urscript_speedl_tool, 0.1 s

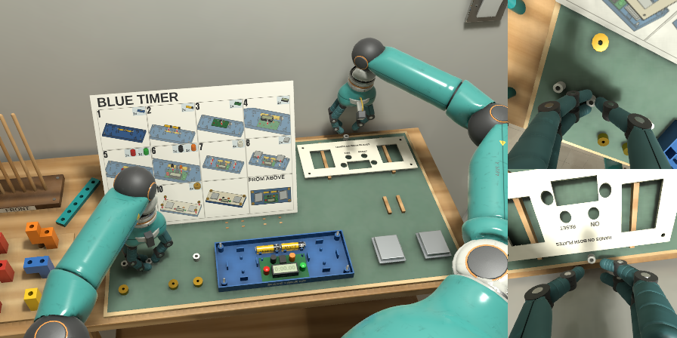R 245 931 985, -4 99 9, -100 -4 -6, 22, tips 0 -20 146, 12 19 146, -12 19 147. L -211 958 605, -3 100 -1, 88 3 48, 3, tips 0 12 146, 12 -8 147, -12 -8 147. Base. Camera 985, 1 74 67, 100 -1 0

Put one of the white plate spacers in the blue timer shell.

speedl(in_tool([0.005, -0.001, 0.054, 0.00, 0.00, 0.00]), a=5) # right
rq_move(211) # right
set_thumb([0.000, 0.000, 0.000]) # right
set_index([0.000, 0.000, 0.000]) # right
set_middle([0.000, 0.000, 0.000]) # right
speedl(in_tool([0.005, 0.004, -0.073, 0.00, 0.00, 0.00]), a=5) # left
rq_move(255) # left
set_thumb([0.000, 0.000, 0.000]) # left
set_index([0.000, 0.000, 0.000]) # left
set_middle([0.000, 0.000, 0.000]) # left
set_base([0.000, 0.000, 0.00])
